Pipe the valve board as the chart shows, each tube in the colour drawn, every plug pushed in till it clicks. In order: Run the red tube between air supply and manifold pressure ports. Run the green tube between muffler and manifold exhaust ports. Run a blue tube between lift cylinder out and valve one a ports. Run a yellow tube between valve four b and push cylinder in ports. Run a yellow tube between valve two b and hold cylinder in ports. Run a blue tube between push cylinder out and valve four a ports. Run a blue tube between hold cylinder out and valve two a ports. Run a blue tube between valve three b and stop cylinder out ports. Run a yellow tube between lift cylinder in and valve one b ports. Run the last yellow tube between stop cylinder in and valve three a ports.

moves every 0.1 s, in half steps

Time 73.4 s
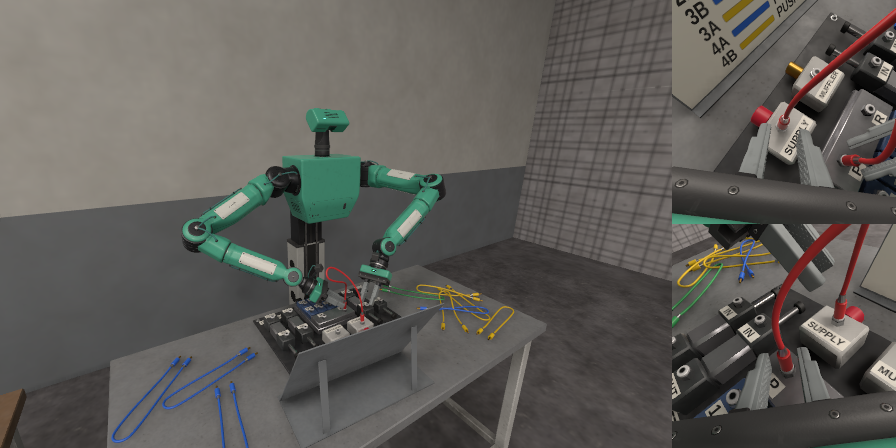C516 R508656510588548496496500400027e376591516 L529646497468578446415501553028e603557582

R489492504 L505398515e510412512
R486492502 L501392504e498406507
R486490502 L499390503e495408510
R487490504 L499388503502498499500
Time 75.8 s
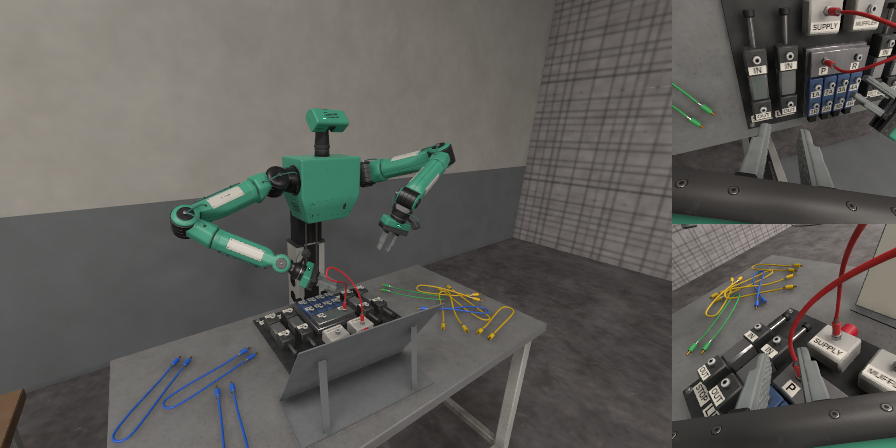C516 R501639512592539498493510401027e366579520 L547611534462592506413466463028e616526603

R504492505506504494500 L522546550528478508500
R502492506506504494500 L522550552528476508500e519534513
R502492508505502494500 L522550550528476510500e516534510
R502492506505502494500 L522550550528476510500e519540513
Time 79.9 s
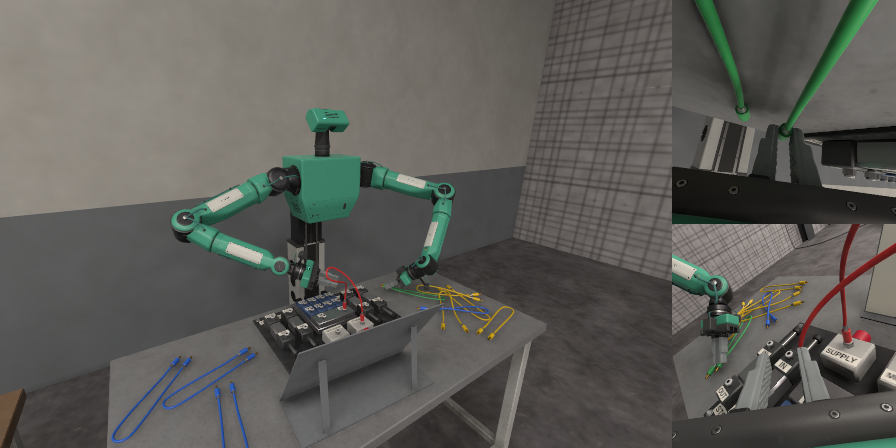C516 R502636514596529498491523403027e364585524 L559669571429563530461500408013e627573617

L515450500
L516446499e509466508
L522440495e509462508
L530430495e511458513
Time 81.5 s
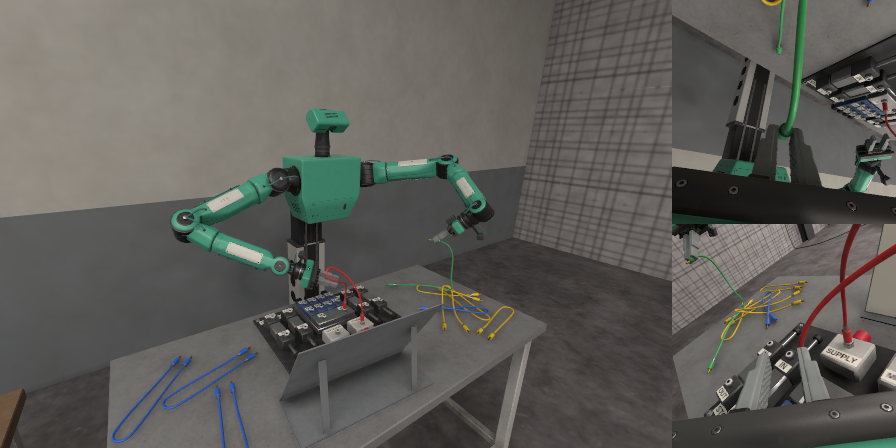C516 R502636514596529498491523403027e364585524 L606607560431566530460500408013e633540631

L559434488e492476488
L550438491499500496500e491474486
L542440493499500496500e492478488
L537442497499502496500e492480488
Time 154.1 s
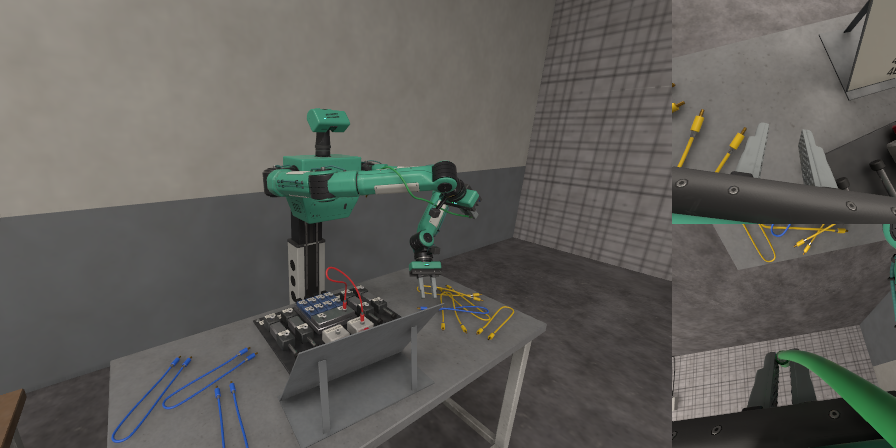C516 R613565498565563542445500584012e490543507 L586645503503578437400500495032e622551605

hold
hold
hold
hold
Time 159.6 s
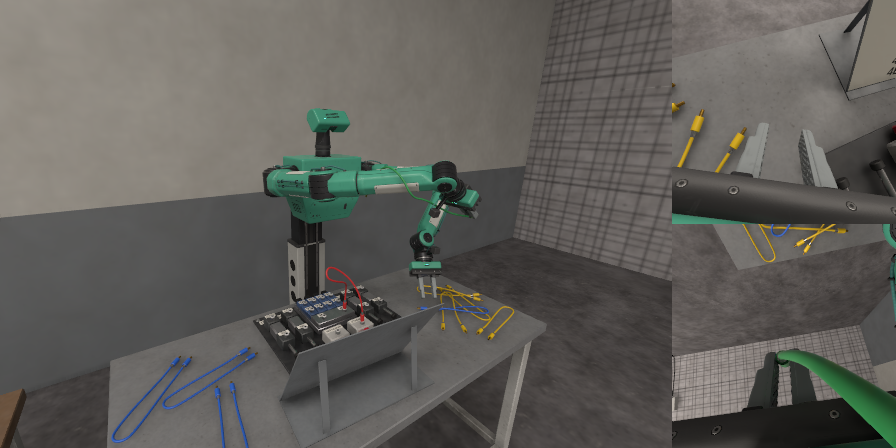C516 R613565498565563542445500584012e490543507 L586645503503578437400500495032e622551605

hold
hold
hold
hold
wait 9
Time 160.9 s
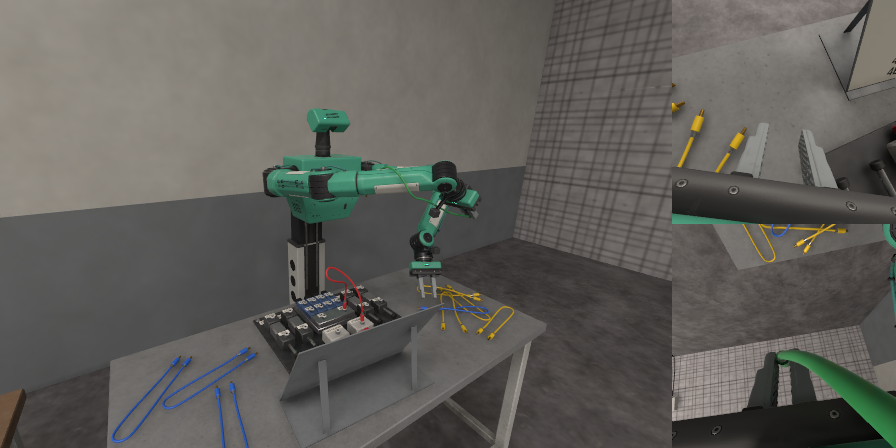C516 R613565498565563542445500584012e490543507 L586645503503578437400500495032e622551605

hold
hold
hold
hold
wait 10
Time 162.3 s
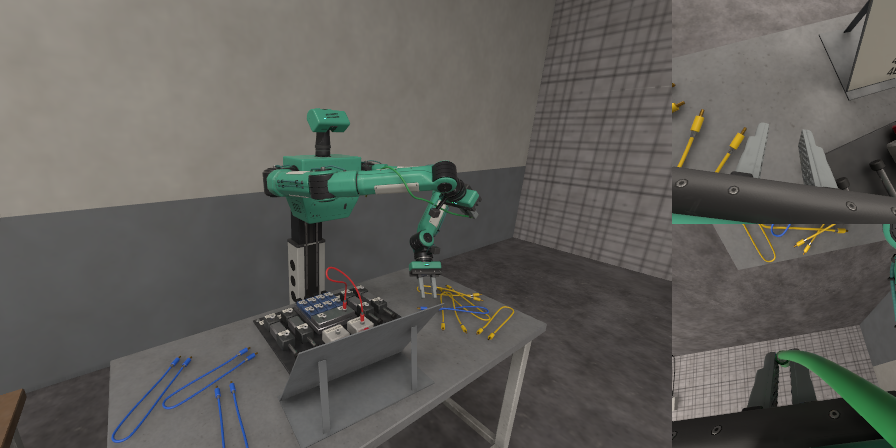C516 R613565498565563542445500584012e490543507 L586645503503578437400500495032e622551605

hold
hold
hold
hold
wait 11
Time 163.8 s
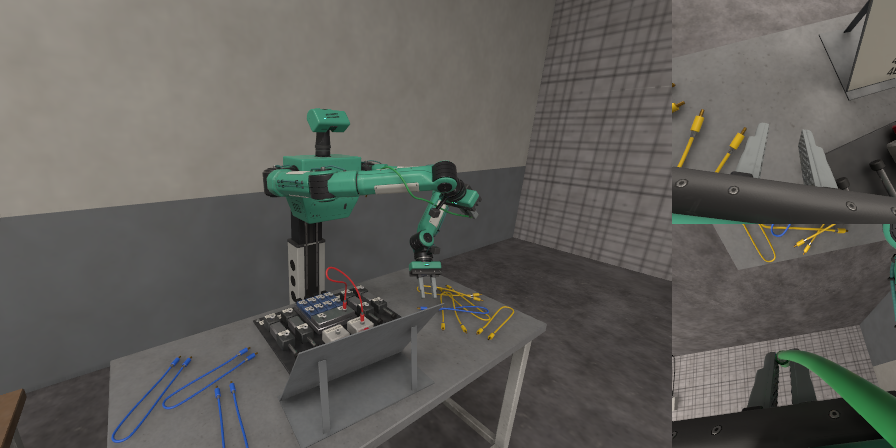C516 R613565498565563542445500584012e490543507 L586645503503578437400500495032e622551605

hold
hold
hold
hold
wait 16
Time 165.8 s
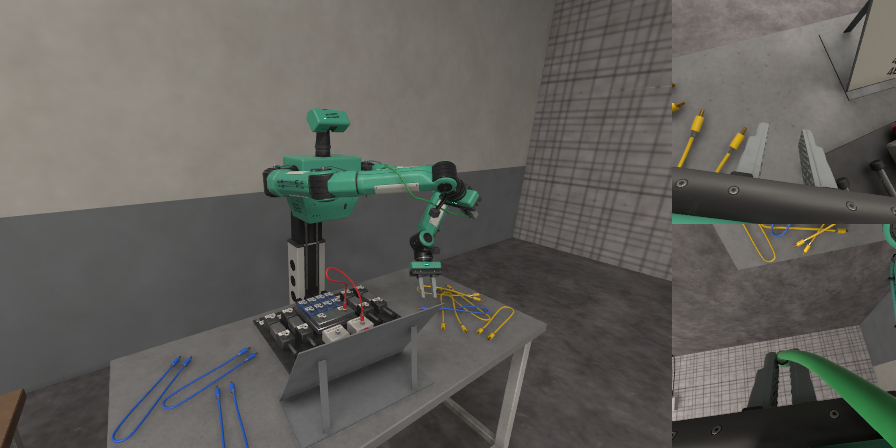C516 R613565498565563542445500584012e490543507 L586645503503578437400500495032e622551605

R492482500501502491500
R487462498501506483500
R479442494500508475500
R477428493503510470500
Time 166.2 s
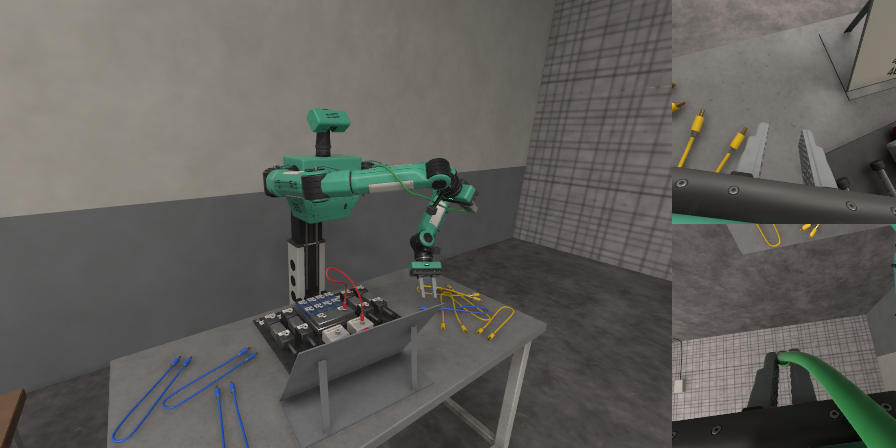C516 R611559497573556540449506586012e482542502 L587645503503578437400500495032e622551605

R476420491504510465500e443502472
R476416491501512464500e444504474
R476414491501512464500e451512478
R475416493503512463500e454518481
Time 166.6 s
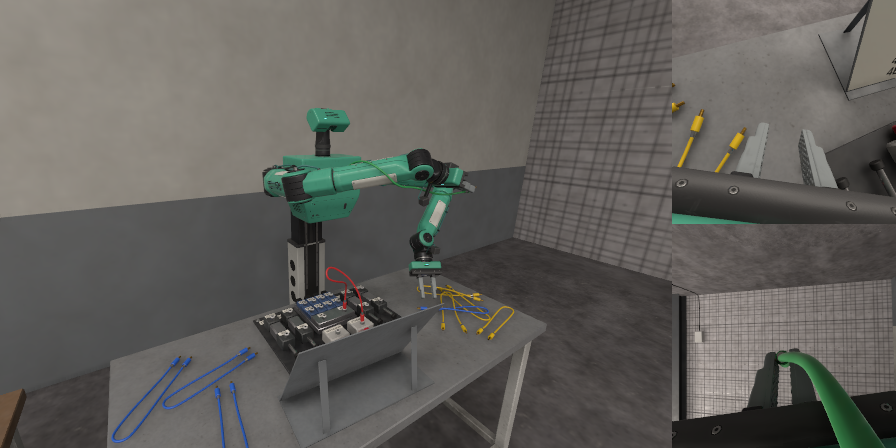C516 R606541495588535533459516590012e469542496 L586645503503578437400500495032e622551605

R474414491503512461500
R474414489503512461500
R472414490503512463500
R472414492501512464500
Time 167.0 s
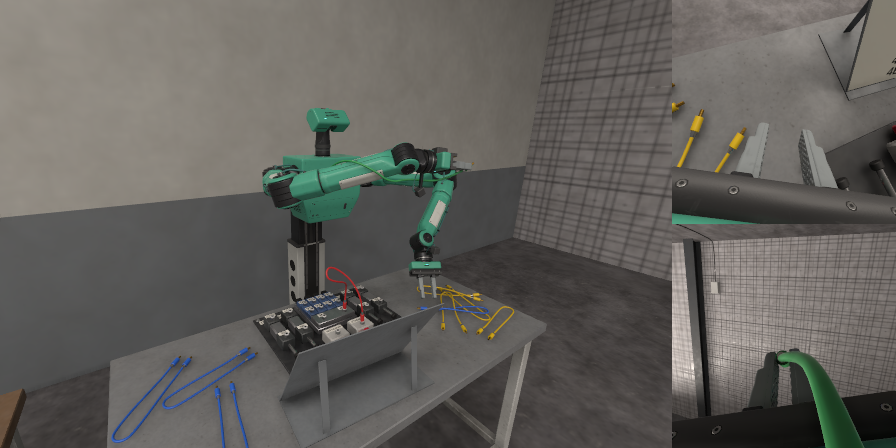C516 R600523492596509525473524593012e459545493 L586645502503578437400500495032e622551605

R472412492501512462500
R472414490503512461500
R472414490503512461500
R470412491501512464500
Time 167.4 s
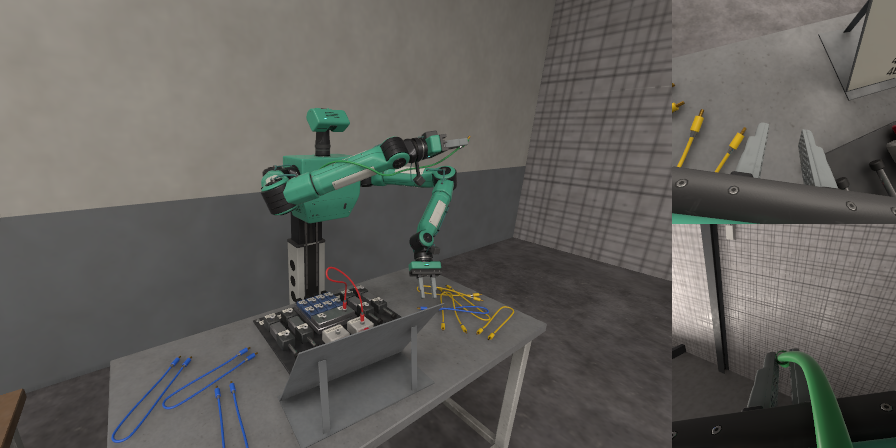C516 R594504489597482516489528595012e456550491 L586645502503578437400500495032e622551605

R470412491501512464500
R469412493503512461500
R469414493503512461500
R469414493501512462500
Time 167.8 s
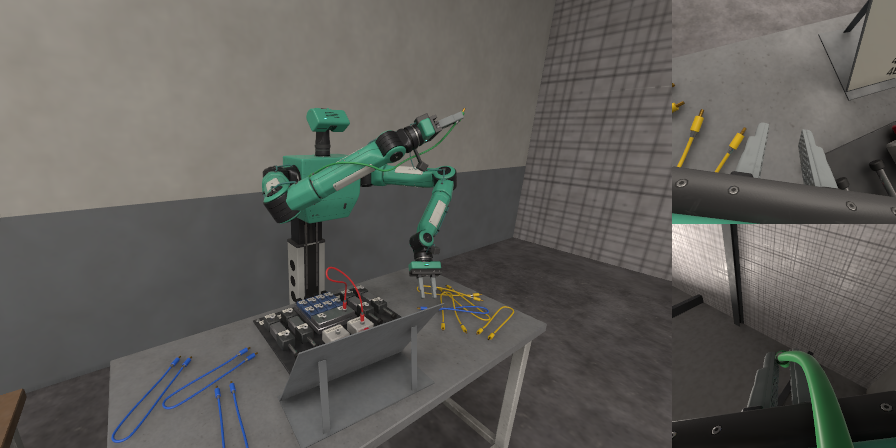C516 R588486487590457508505528596012e458557492 L586645502504578437400500495032e622551605

R466414492501512462500
R466414492503512461500
R464414492503512463500
R465414494503514463500
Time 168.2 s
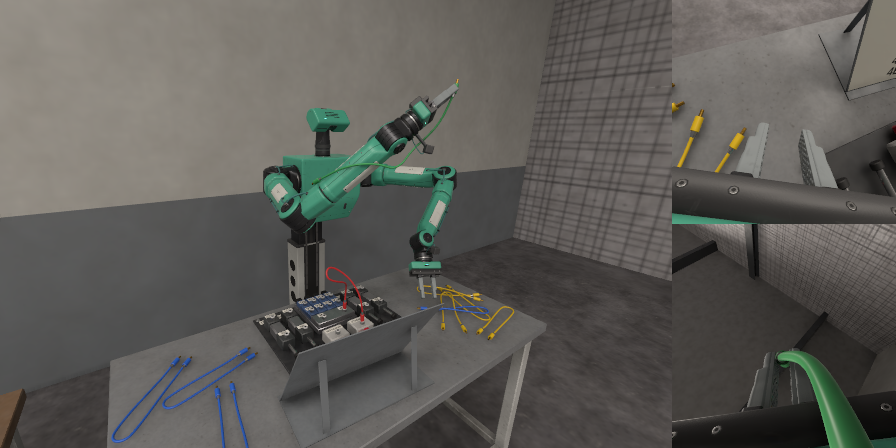C516 R581468484576434500521524595012e471566497 L586645502504578437400500494032e622551605

R462412493503514461500
R462416493501512462500
R464424492502512466500 L499498503
R469432495502510468500
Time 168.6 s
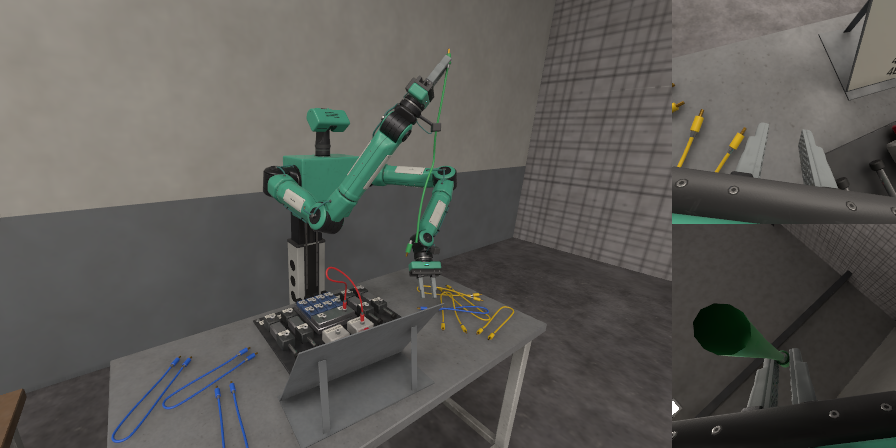C516 R573451481556417493535515592012e493571511 L586645503503578437400500495032e622551605

R474446498502508474500
R482462502501506483500
R486478502499504490500
R490490501
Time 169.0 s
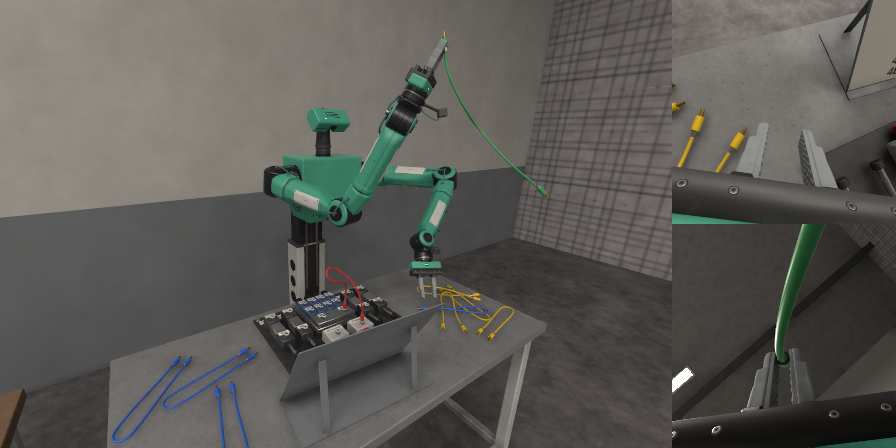C516 R570443481543410490541510591012e508568523 L586645503503578437400500495032e622551605

hold
hold
hold
hold
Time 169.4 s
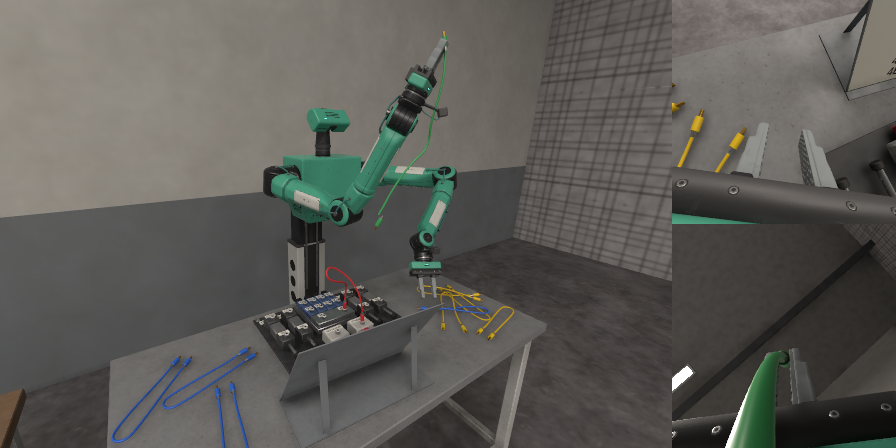C516 R570442480543410490541509591012e508568523 L586645503503578437400500495032e622551605

R493496504
R491496505
hold
hold
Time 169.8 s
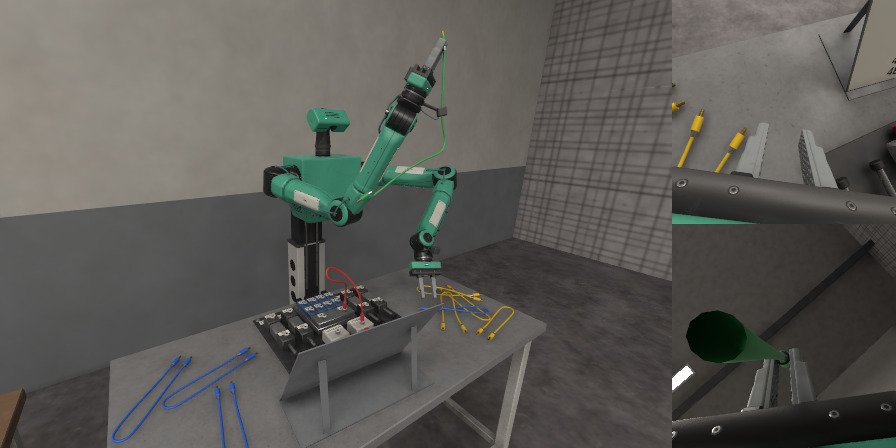C516 R569442481543410490541509591012e507568523 L586645503503578437400500495032e622551605

R495498504
hold
hold
hold
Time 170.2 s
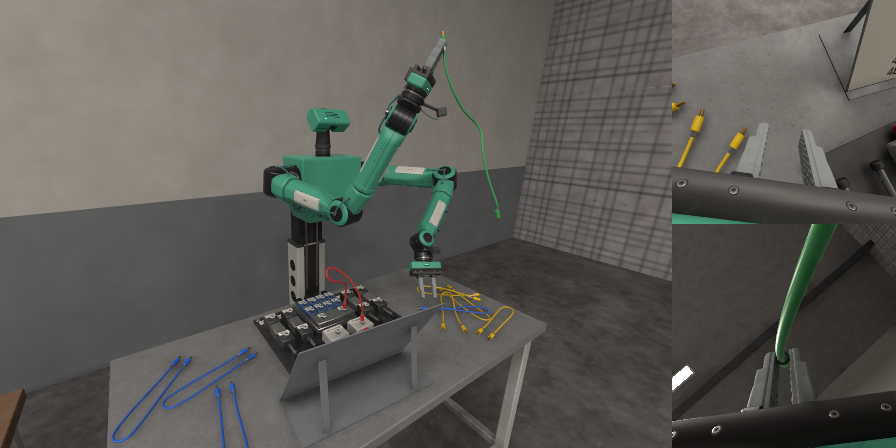C516 R569442481543410490541510591012e507569523 L586645503503578437400500495032e622551605

hold
hold
hold
hold
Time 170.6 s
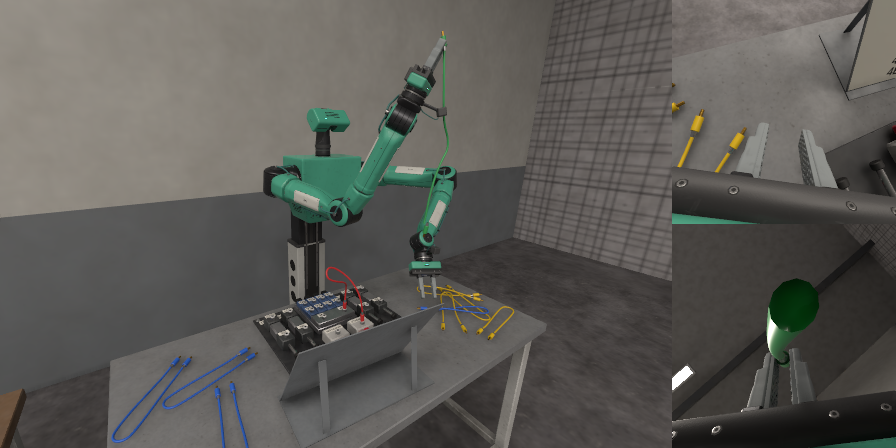C516 R569442481543410490541510591012e507569523 L586645503503578437400500495032e622551605

hold
hold
hold
hold
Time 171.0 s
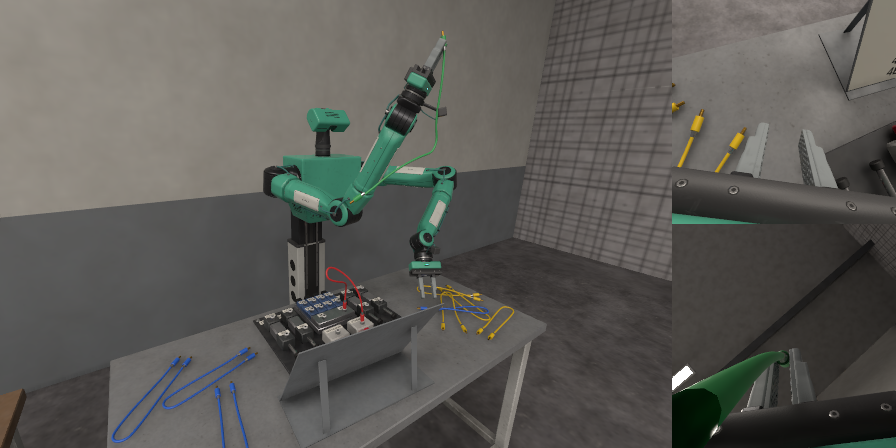C516 R569442481543410490541510591012e507569523 L586645503503578437400500495032e622551605

hold
hold
hold
hold
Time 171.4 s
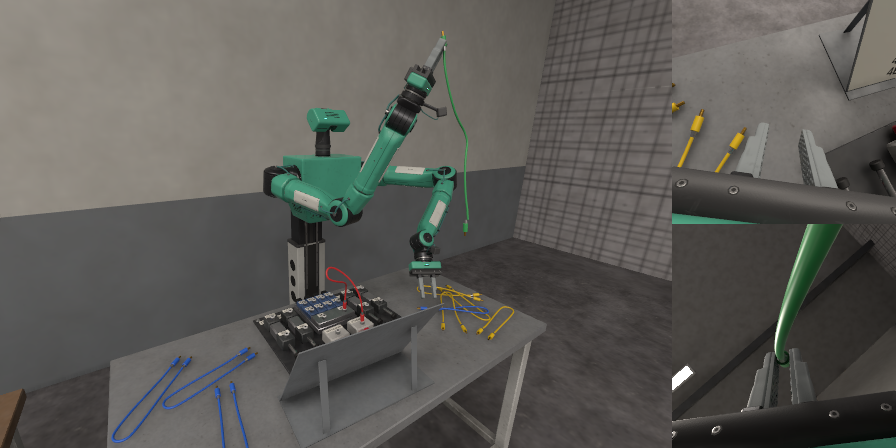C516 R569442481543410490541510591012e507569523 L586645503503578437400500495032e622551605

hold
hold
hold
hold
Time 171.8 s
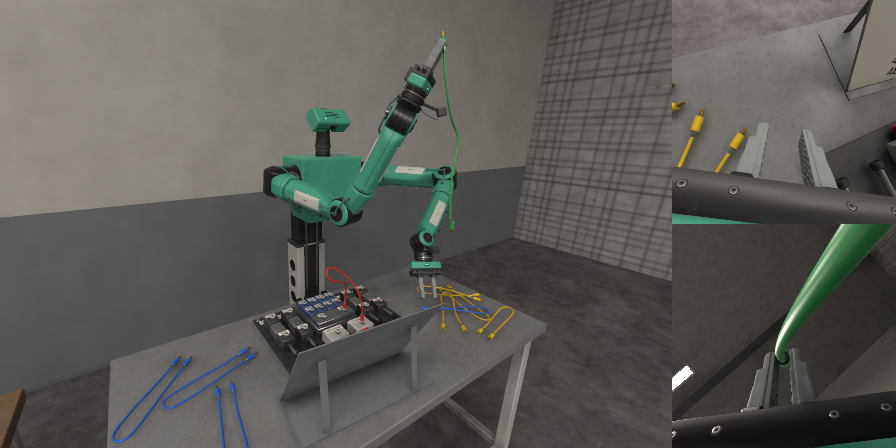C516 R569442481543410490541510591012e507569523 L586645503503578437400500495032e622551605

hold
hold
hold
hold
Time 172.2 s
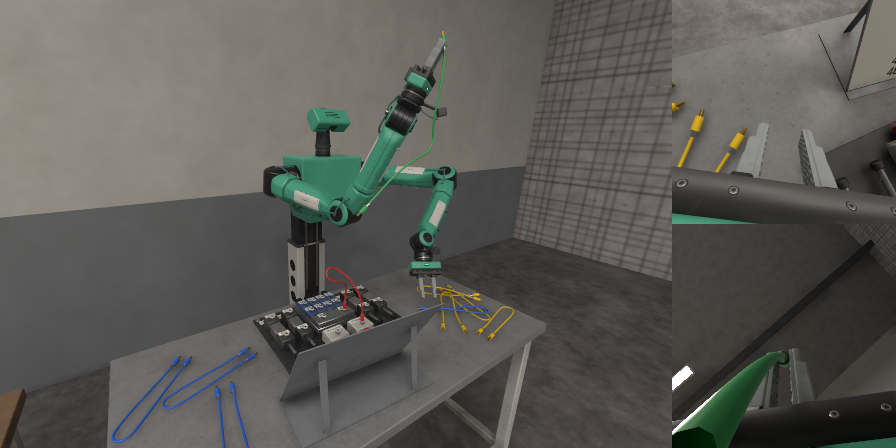C516 R569442481543410490541510591012e507569523 L586645503503578437400500495032e622551605

hold
hold
hold
hold
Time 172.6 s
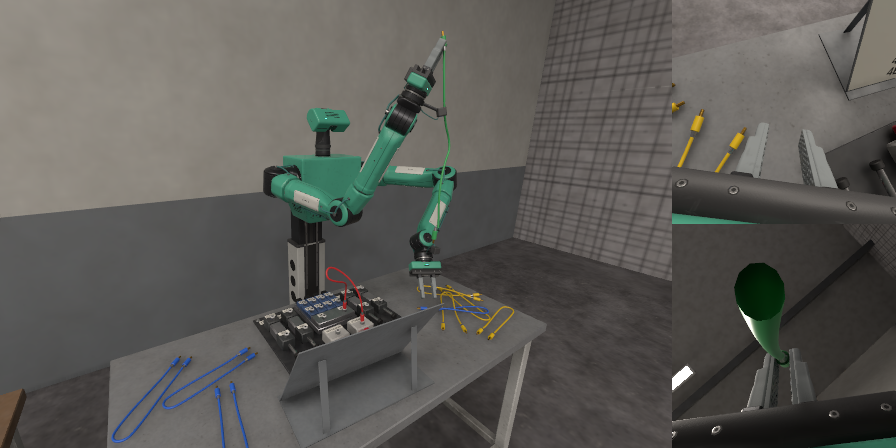C516 R569442481543410490541510591012e507569523 L586645503503578437400500495032e622551605

hold
hold
hold
hold
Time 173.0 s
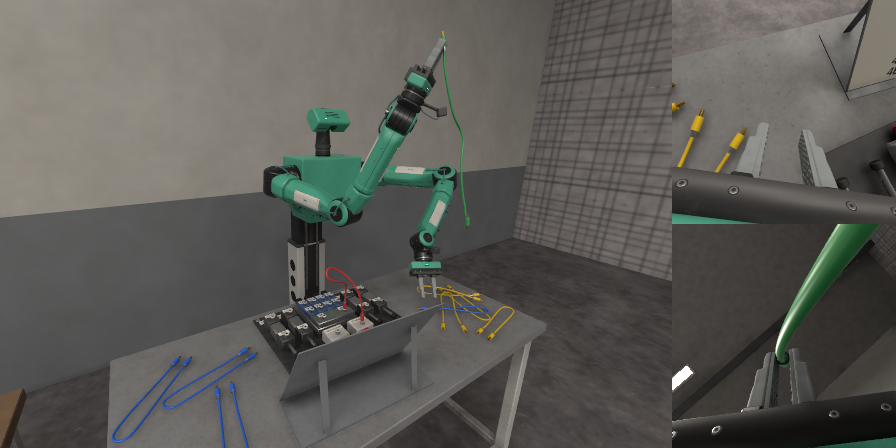C516 R569442481543410490541510591012e507569523 L586645503503578437400500495032e622551605

hold
hold
hold
hold
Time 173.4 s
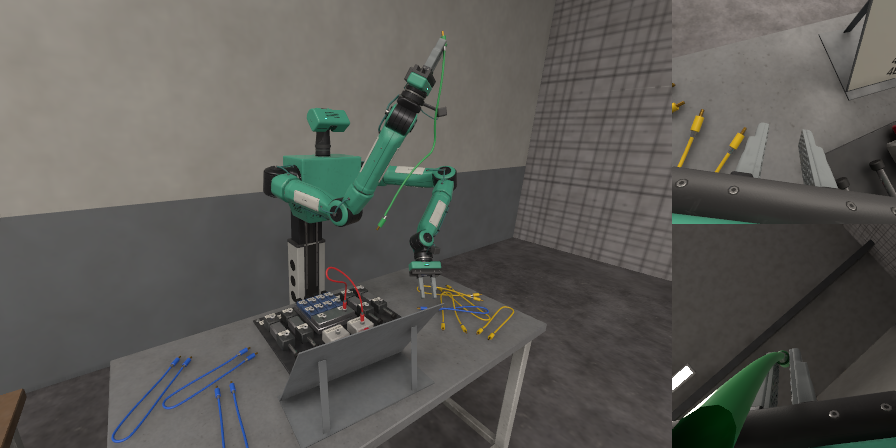C516 R569442481543410490541510591012e507569523 L586645503503578437400500495032e622551605

hold
hold
hold
hold
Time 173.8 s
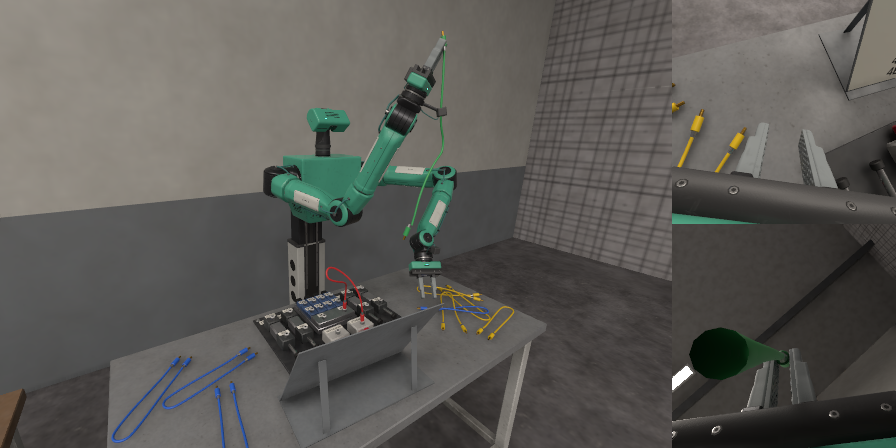C516 R569442481543410490541510591012e507569523 L586645503503578437400500495032e622551605

hold
hold
hold
hold
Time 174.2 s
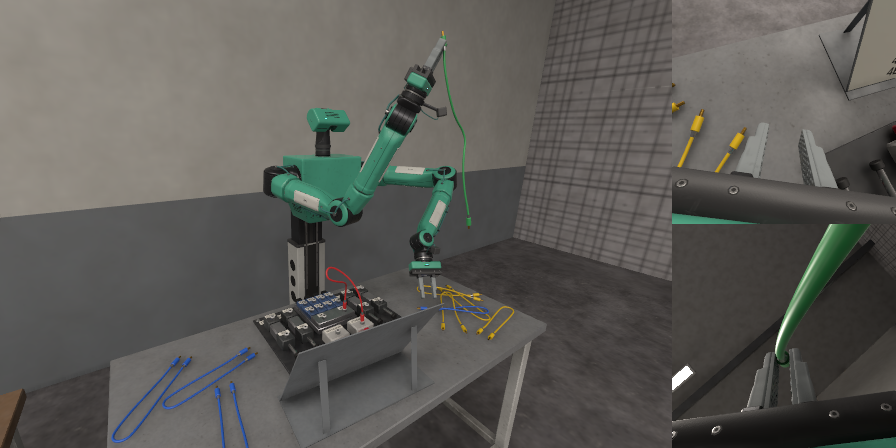C516 R569442481543410490541510591012e507569523 L586645503503578437400500495032e622551605

hold
hold
hold
hold
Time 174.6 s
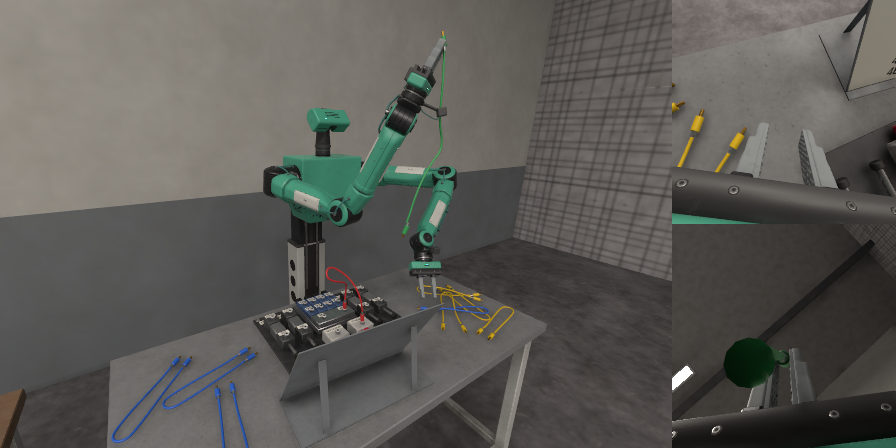C516 R569442481543410490541510591012e507569523 L586645503503578437400500495032e622551605

hold
hold
hold
hold
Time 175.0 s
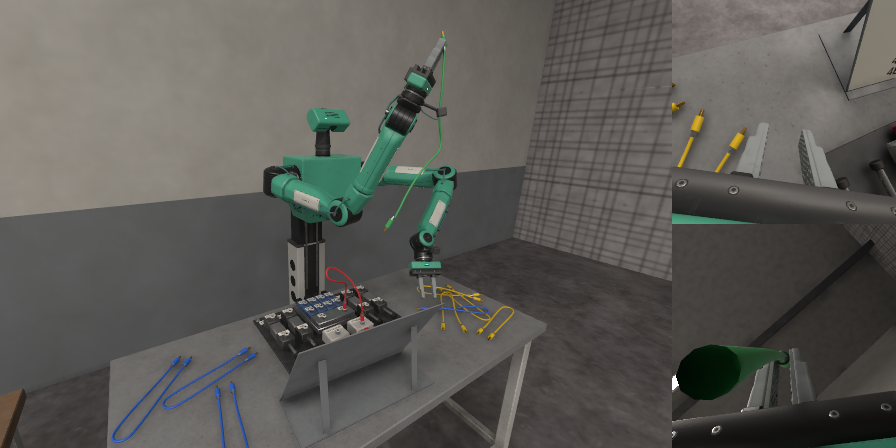C516 R569442481543410490541510591012e507569523 L586645503503578437400500495032e622551605

hold
hold
hold
hold
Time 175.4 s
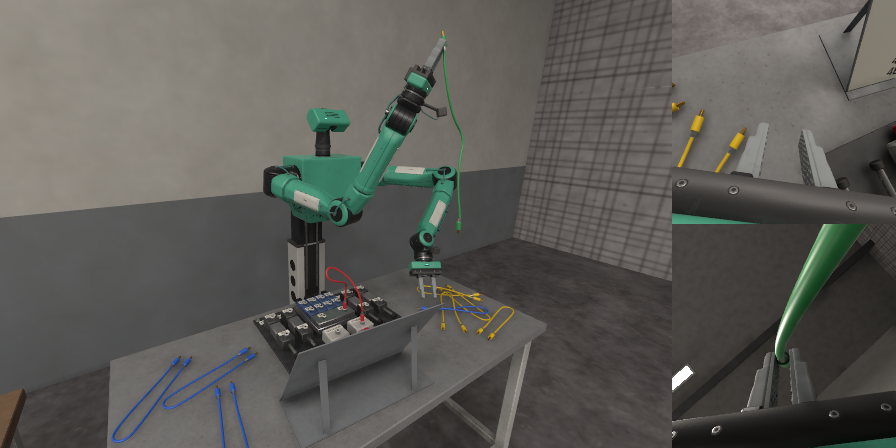C516 R569442481543410490541510591012e507569523 L586645503503578437400500495032e622551605

hold
hold
hold
hold
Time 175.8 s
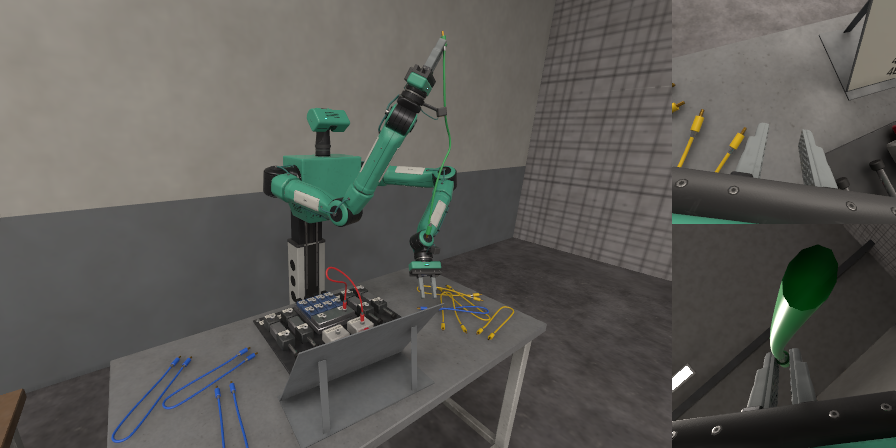C516 R569442481543410490541510591012e507569523 L586645503503578437400500495032e622551605

hold
hold
hold
hold
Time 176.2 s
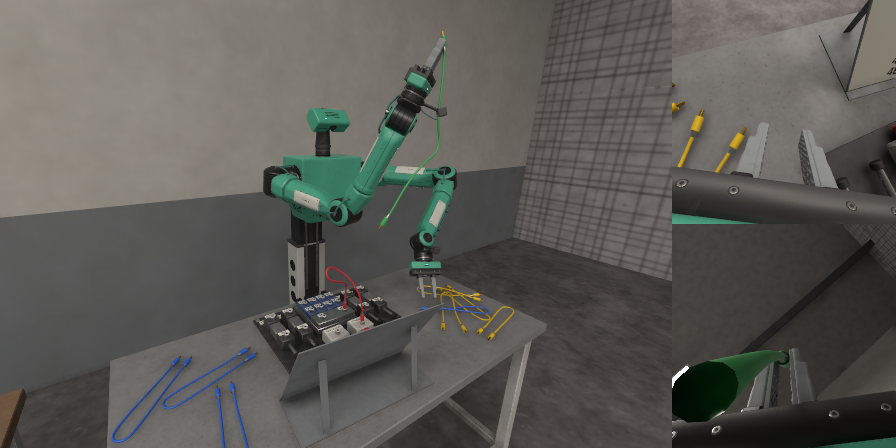C516 R569442481543410490541510591012e507569523 L586645503503578437400500495032e622551605

hold
hold
hold
hold
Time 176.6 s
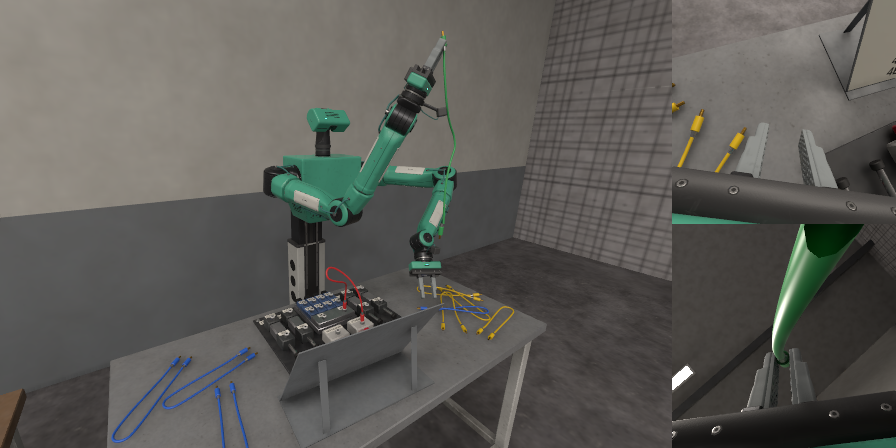C516 R569442481543410490541510591012e507569523 L586645503503578437400500495032e622551605

hold
hold
hold
hold
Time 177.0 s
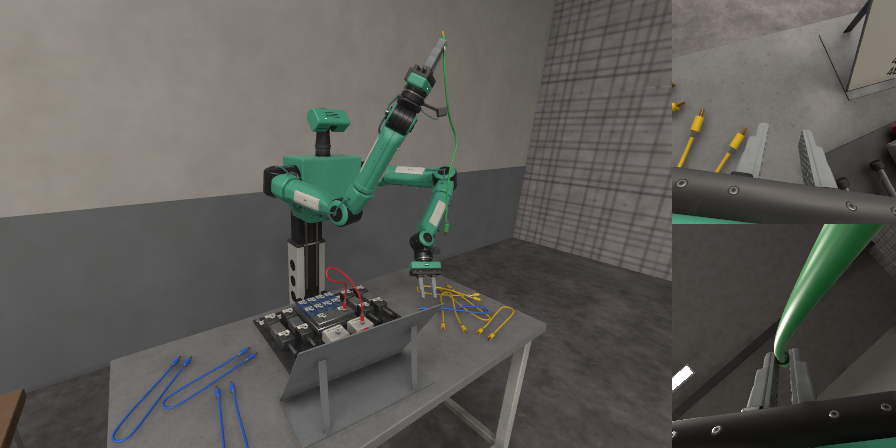C516 R569442481543410490541510591012e507569523 L586645503503578437400500495032e622551605

hold
hold
hold
hold
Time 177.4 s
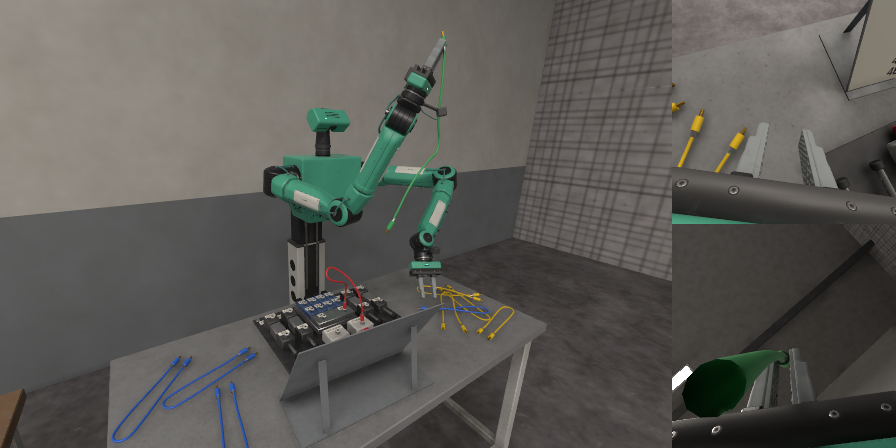C516 R569442481543410490541510591012e507569523 L586645503503578437400500495032e622551605

hold
hold
hold
hold
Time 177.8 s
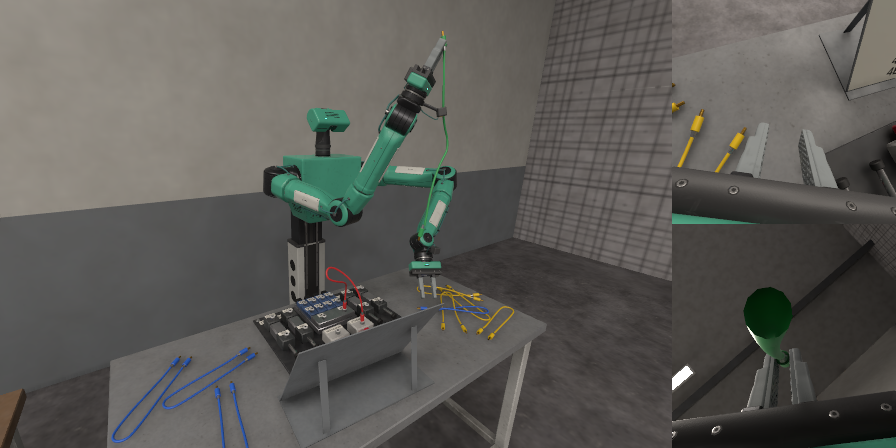C516 R569442481543410490541510591012e507569523 L586645503503578437400500495032e622551605

hold
hold
hold
hold
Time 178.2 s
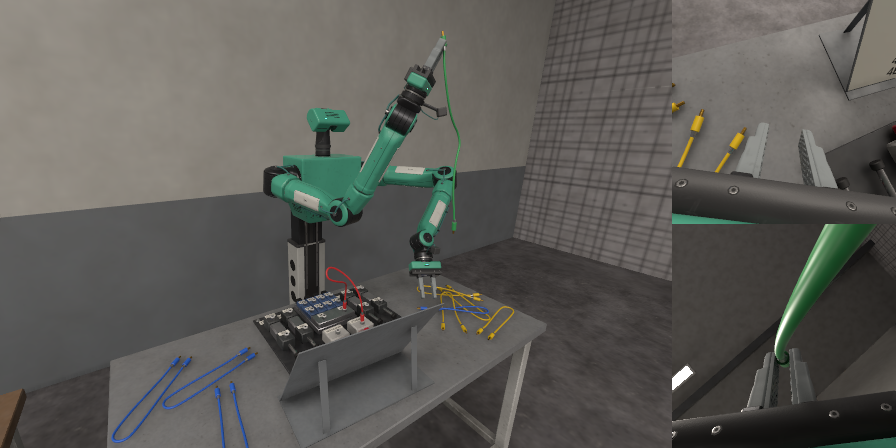C516 R569442481543410490541510591012e507569523 L586645503503578437400500495032e622551605

hold
hold
hold
hold
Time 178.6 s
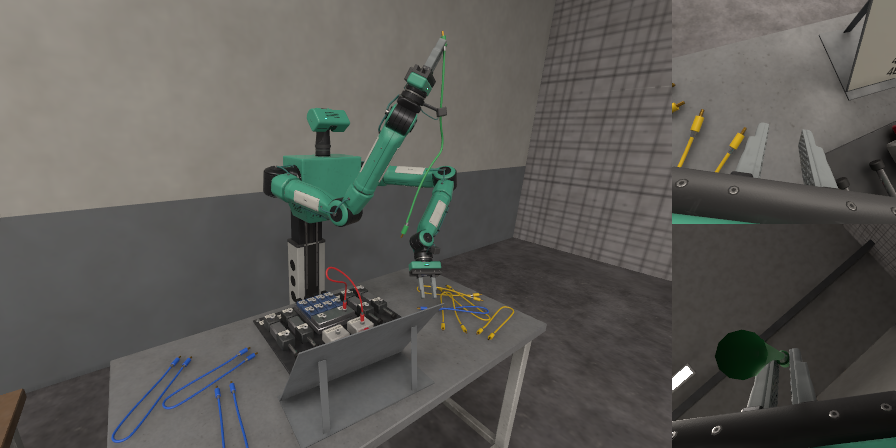C516 R569442481543410490541510591012e507569523 L586645503503578437400500495032e622551605

hold
hold
hold
hold
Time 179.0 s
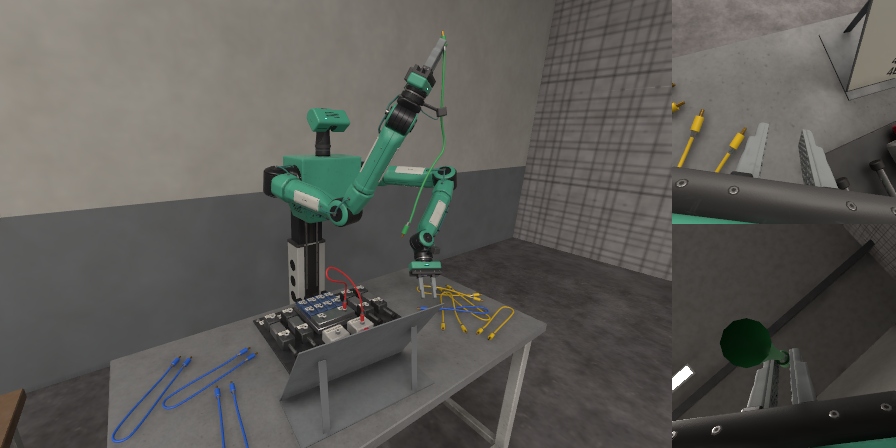C516 R569442481543410490541510591012e507569523 L586645503503578437400500495032e622551605

hold
hold
hold
hold
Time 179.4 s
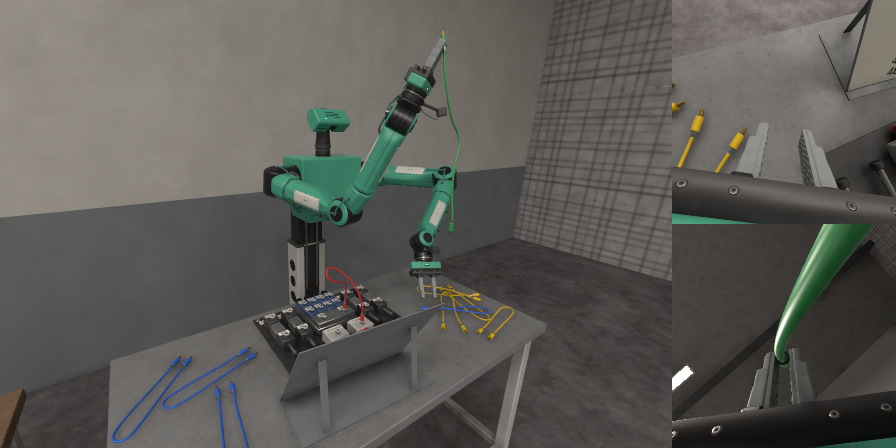C516 R569442481543410490541510591012e507569523 L586645503503578437400500495032e622551605

hold
hold
hold
hold
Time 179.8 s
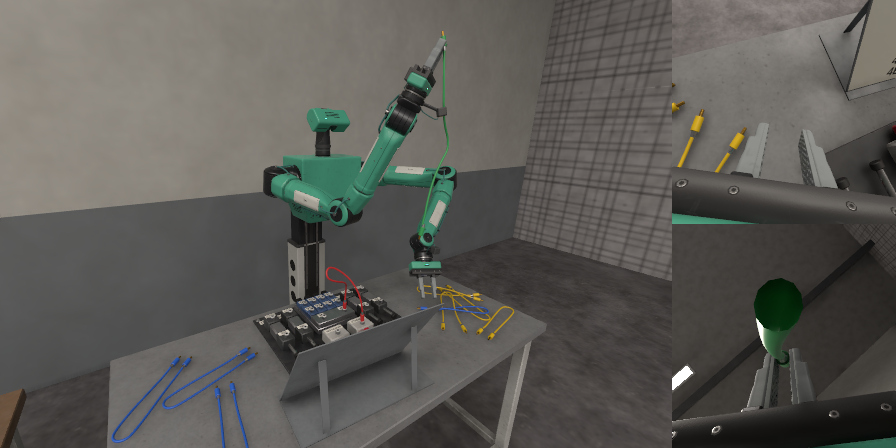C516 R569442481543410490541510591012e507569523 L586645503503578437400500495032e622551605

hold
hold
hold
hold
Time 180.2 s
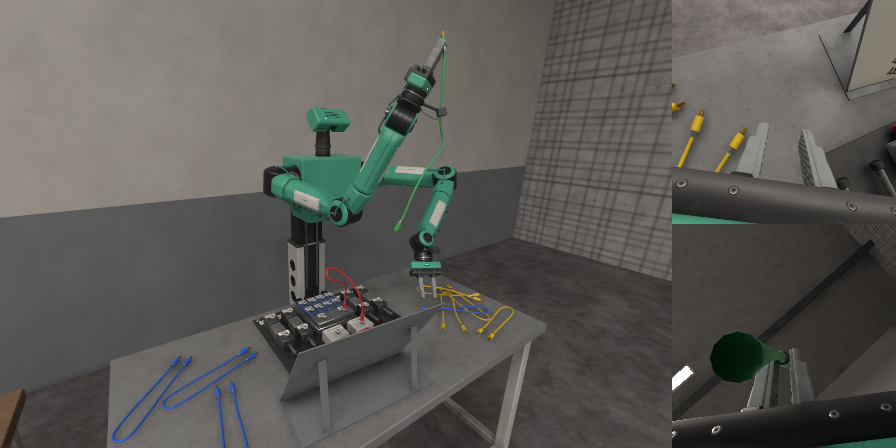C516 R569442481543410490541510591012e507569523 L586645503503578437400500495032e622551605

hold
hold
hold
hold
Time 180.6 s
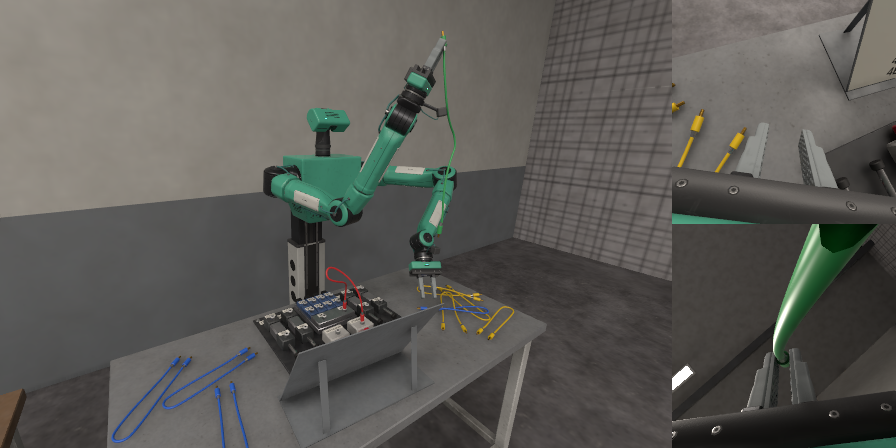C516 R569442481543410490541510591012e507569523 L586645503503578437400500495032e622551605

hold
hold
hold
hold
